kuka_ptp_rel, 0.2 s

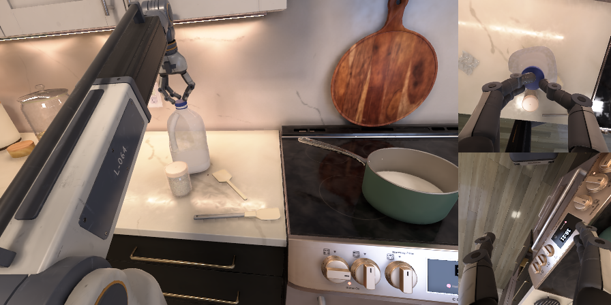R joints -14 102 227 0 -102 -76, 663 -13 161, 0 0 -100, 0 100 0, 126, tips 0 -75 146, 12 74 147, -12 74 147. L joints 68 112 223 0 -100 88, 295 771 268, 8 19 -98, 91 -41 0, 13, tips 0 15 142, 12 -7 141, -12 -23 146. Torso joints 678. Camera 213 7 483, 25 82 -51, 94 -34 -8

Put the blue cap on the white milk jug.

L: PTP_REL {A1 0.87, A2 -0.05, A3 1.8, A4 2.14, A5 -0.33, A6 -7.72}
L: GRIP(0.0)
L: SET_thumb({thumb_x 0.0, thumb_y -5.4, thumb_z -2.3})
L: SET_index({index_x 0.0, index_y 3.7, index_z -1.1})
L: SET_middle({middle_x 0.0, middle_y 5.0, middle_z -1.7})
